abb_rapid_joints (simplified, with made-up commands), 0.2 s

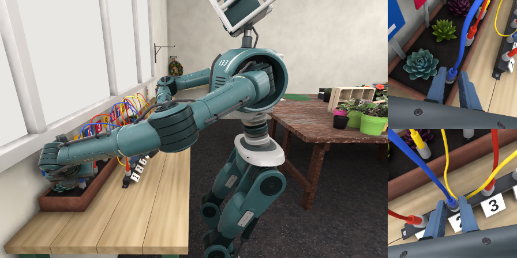R joints 79 -4 -115 88 38 -87 123, 474 46 58, 68 -18 -71, -26 -97 0, 21. L joints 73 46 -92 59 135 -56 -83, 592 243 95, 19 -69 -70, -97 -26 -1, 21. Torso joints 428. Base. Camera 238 824 466, -2 -94 -33, -100 1 1
T_ROB_R: MoveAbsJ [78.6,-4.3,-115.5,88.4,37.8,-87.3,123.1], v10, fine, tool0;
T_ROB_R: g_MoveTo 21.1;
T_ROB_L: MoveAbsJ [73.1,45.6,-91.9,59.2,134.7,-56.2,-83.0], v10, fine, tool0;
T_ROB_L: g_MoveTo 21.0;
Set_torso [428.0];
Set_base [0.0,0.0,0.0];

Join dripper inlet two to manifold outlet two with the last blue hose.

T_ROB_R: MoveAbsJ [78.6,-4.4,-115.4,88.7,37.9,-87.7,123.3], v10, fine, tool0;
T_ROB_R: g_MoveTo 26.4;
T_ROB_L: MoveAbsJ [73.1,45.8,-91.8,59.1,134.8,-56.5,-83.2], v20, fine, tool0;
T_ROB_L: g_MoveTo 26.0;
Set_base [0.1,0.0,0.0];
